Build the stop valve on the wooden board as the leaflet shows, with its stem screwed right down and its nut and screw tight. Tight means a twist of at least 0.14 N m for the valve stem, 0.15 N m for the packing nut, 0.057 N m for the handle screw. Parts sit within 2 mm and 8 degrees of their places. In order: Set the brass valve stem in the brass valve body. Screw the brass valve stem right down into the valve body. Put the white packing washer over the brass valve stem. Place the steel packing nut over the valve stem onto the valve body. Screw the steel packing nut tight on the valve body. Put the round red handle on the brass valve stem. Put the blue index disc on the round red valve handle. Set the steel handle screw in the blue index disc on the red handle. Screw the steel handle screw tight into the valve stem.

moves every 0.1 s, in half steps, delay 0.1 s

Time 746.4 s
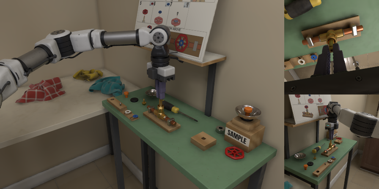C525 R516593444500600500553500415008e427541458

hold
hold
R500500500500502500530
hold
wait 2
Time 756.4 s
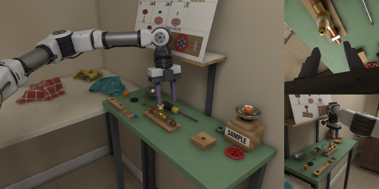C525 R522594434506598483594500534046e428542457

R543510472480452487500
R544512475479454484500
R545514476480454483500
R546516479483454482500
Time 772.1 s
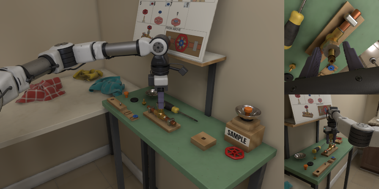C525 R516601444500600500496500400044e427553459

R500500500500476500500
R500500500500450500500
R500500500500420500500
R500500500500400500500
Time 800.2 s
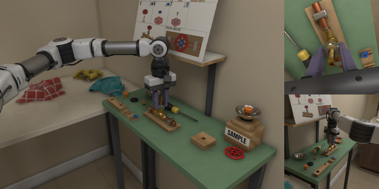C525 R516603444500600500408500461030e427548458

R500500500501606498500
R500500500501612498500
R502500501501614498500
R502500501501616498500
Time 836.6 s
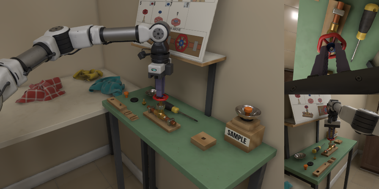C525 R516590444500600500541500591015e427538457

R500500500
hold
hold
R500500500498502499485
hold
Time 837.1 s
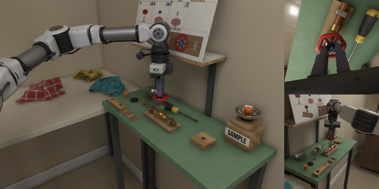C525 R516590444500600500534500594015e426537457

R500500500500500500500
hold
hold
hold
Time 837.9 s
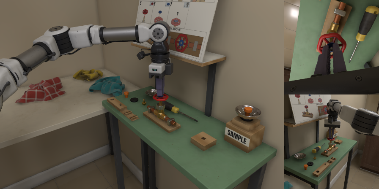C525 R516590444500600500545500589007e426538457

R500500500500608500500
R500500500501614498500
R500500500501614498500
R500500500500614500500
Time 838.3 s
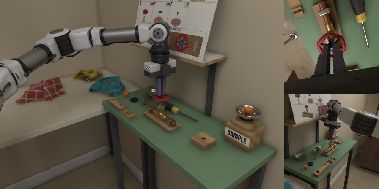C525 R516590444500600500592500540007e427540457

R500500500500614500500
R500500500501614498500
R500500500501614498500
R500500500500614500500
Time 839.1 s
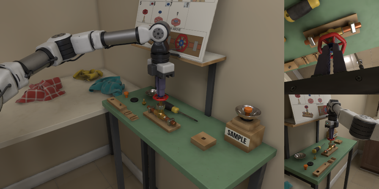C525 R516590444500600500538500407007e427544458

R500500500502556501500
R500500500500526500500
hold
hold
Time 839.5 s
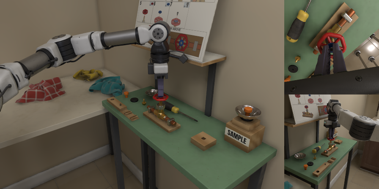C525 R516590444500600500495500400007e427545458

R500500500500500500515
R500500500500500500508
hold
hold
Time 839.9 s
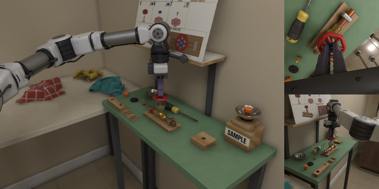C525 R516590444500600500495500400007e427545458

R500500500500496500500
R500500500500476500500
R500500500500450500500
R500500500500420500500
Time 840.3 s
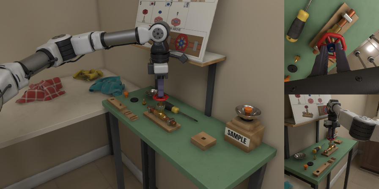C525 R516590444500600500501500400015e427545458

R500500500499400502500
R498500499499388502500
R500500500499386502500e500500500
R500500500500386500500
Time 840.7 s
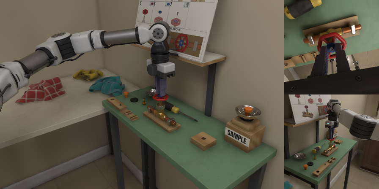C525 R516590444500600500561500421015e427543458

R500500500500386500500
R500500500500386500500
R500500500500386500500
R500500500499384502500
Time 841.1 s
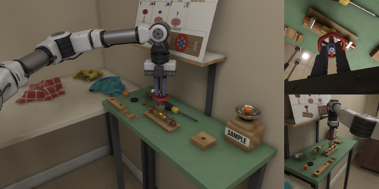C525 R516590444500600500599500488015e427542457

R499500502497384500500
R500500500498386499500
R500500500500390500500
R500500500500406500500
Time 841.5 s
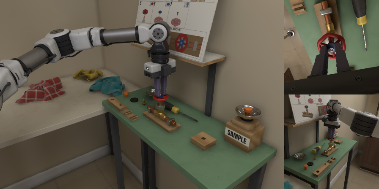C525 R516590444500600500577500563015e427540457

R500500500500428500500
R500500500500460500500
R500500500500484500500
R500500500
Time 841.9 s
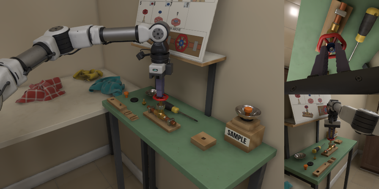C525 R516590444500600500536500593015e426538457

hold
hold
R500500500500502500485
hold
R500500500500500500500
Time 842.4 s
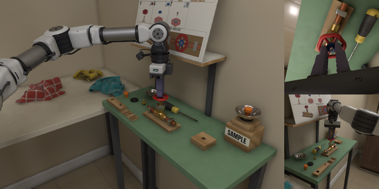C525 R516590444500600500535500594015e426538457

hold
hold
hold
R500500500500514500500
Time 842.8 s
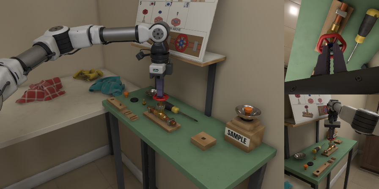C525 R516590444500600500535500594008e426538457

R500500500500536500500
R500500500500564500500
R500500500500592500500
R500500500500608500500
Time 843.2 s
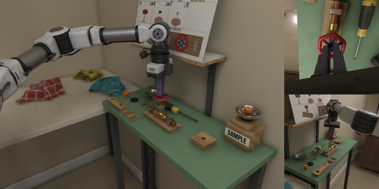C525 R516590444500600500562500578007e426538457

R500500500500614500500
R500500500500614500500
R500500500501614498500
R500500500501614498500
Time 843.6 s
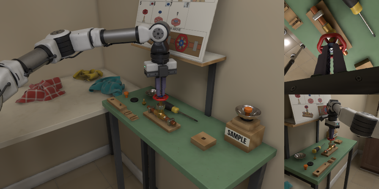C525 R516590444500600500599500511007e427541457

R500500500501614498500
R500500500500614500500
R500500500500614500500
R500500500502614501500
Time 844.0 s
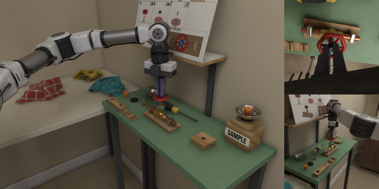C525 R516590444500600499577500437007e427543458

R500500500501614498500
R500500500501604498500
R500500500501586498500
R500500500500556500500
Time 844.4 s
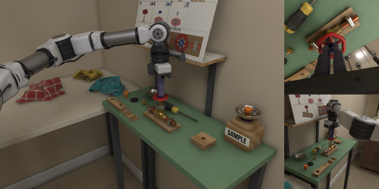C525 R516590444500600500513500401007e427545458

R500500500500526500500
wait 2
R500500500500500500514
R500500500500500500507
hold
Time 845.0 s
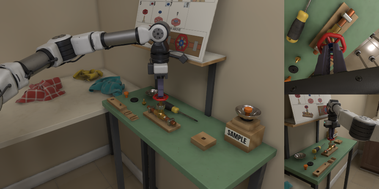C525 R516590444500600500495500400007e427545458

hold
R500500500500496500500
R500500500500476500500
R500500500500450500500
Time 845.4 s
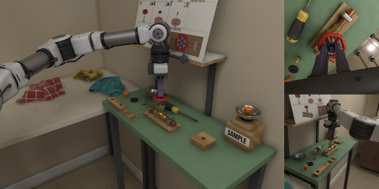C525 R516590444500600500496500400014e427545458

R500500500500420500500
R500500500499400502500e501496498
R498500499499388502500
R500500500499386502500
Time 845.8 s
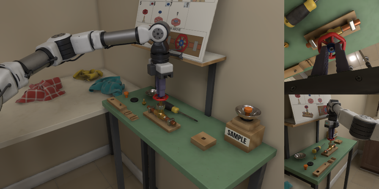C525 R516590444500600500544500410014e427544458

R500500500500386500500
R500500500500386500500
R500500500500386500500
R500500500500386500500
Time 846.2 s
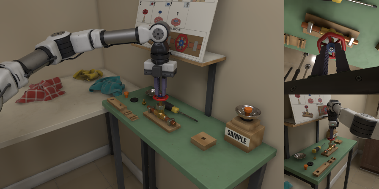C525 R516590444500600500595500469014e427542457

R499500502499384502500e497496500
R500500500497384500500
R500500500498386499500
R500500500500390500500
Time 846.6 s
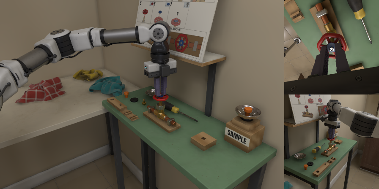C525 R516590444500600500588500547014e427540457

R500498500500406500500
R500500500500428500500
R500502500500460500500
R500500500500484500500
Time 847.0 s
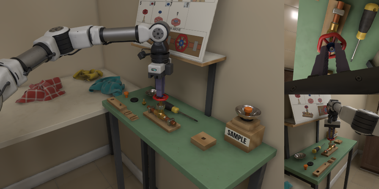C525 R516590444500600500541500591014e426538457

hold
hold
hold
R500500500500502500485
hold
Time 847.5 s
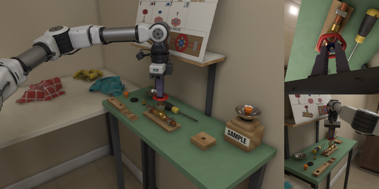C525 R516590444500600500534500594014e426538457

hold
hold
hold
hold
R500500500500512500500
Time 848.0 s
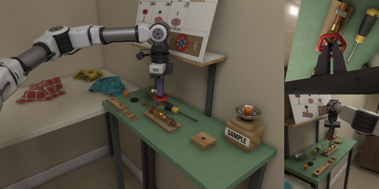C525 R516590444500600500535500594007e426538457

R500500500500536500500
R500500500500564500500
R500500500500592500500
R500500500500608500500
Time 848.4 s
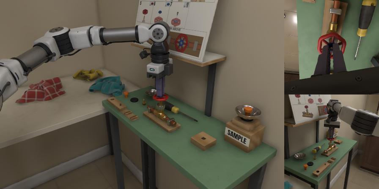C525 R516590444500600500562500578007e426539457

R500500500500614500500
R500500500500614500500
R500500500501614498500
R500500500501614498500
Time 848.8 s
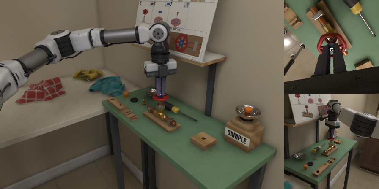C525 R516590444500600500599500511007e427541457

R500500500501614498500
R500500500500614500500
R500500500500614500500
R500500500501614498500
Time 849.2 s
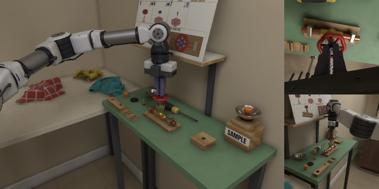C525 R516590444500600500577500437007e427543458

R500500500501614498500
R500500500501604498500
R500500500500584500500
R500500500500556500500
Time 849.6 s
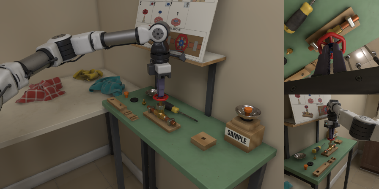C525 R516590444500600500513500401007e427545458

R500500500500528500500
hold
hold
R500500500500498500514
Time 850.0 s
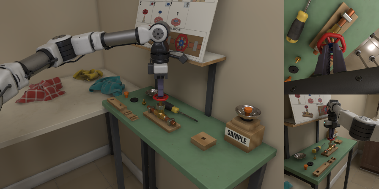C525 R516590444500600499495499400007e427545458

R500500500500498500508
hold
hold
R500500500500496500500
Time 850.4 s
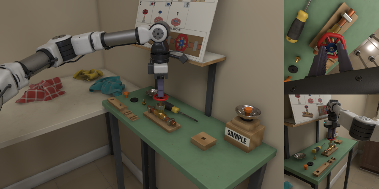C525 R516590444500600499496499400021e427545458

R500500500500476500500
R500500500500452500500
R500500500500422500500
R500500500500400500500e500498500
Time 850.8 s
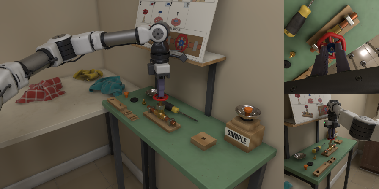C525 R516590444500600500518500402015e427545458

R500500500499388502500
R500500500499386502500
R500500500499384502500
R498500499500384500500
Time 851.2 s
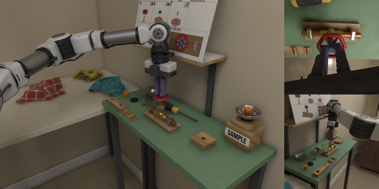C525 R516590444500600500582500442015e427544458

R500500500500386500500
R500500500500386500500
R500500500499386502500
R499500502499386502500
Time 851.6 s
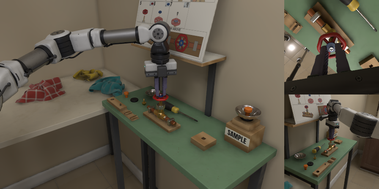C525 R516590444500600500598500518015e427541457

R500500500500386500500
R500500500500388500500
R500500500500406500500
R500500500500428500500
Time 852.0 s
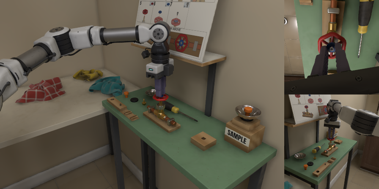C525 R516590444500600500557500582015e427539457

R500500500498460499500
hold
R500500500500498500500
hold
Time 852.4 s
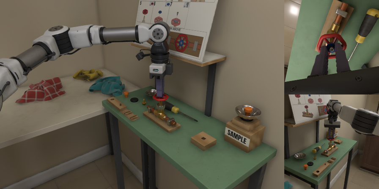C525 R516590444500600500535500594015e426537457

hold
R500500500500500500485
hold
hold
hold
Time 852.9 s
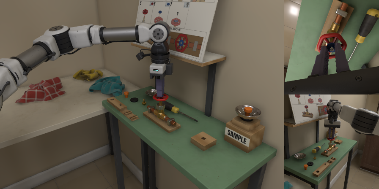C525 R516590444500600500535500594009e426537457

hold
hold
R500500500500514500500
R500500500500536500500
R500500500500566500500
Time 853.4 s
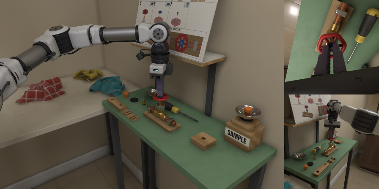C525 R516590444500600500537500593007e426537457

R500500500500592500500
R500500500500608500500
R500500500500612500500
R500500500501614498500
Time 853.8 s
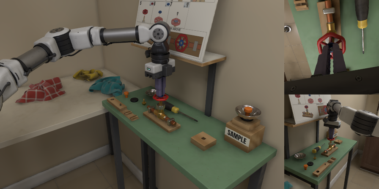C525 R516590444500600500582500557007e427539457

R500500500501614498500
R500500500500614500500
R500500500500614500500
R500500500500614500500
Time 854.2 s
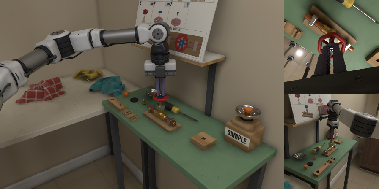C525 R516590444500600500598500481007e427542457

R500500500501614498500
R500500500501614498500
R500500500501616498500e502514501
R500500500500604500500
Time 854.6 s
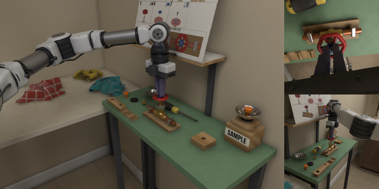C525 R516590444500600500555500417007e427544458

R500500500500584500500
R500500500500556500500
hold
R500500500500508500500
